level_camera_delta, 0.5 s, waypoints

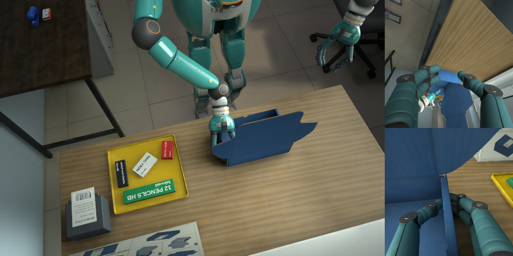R 55 956 404, 6 58 -81, -99 -8 -13, 4, tips 0 -17 144, 12 4 145, -12 4 146. L 430 815 684, -28 87 -40, 65 -14 -75, 33, tips 0 26 146, 12 -24 147, -12 -24 147. Base. Camera 1774, -5 88 48, 100 6 0

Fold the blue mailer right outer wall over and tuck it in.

R497504489498501500508t500495500i500505500m500505500 L499502499501500500500t500500500i500500500m500500500 B500500500
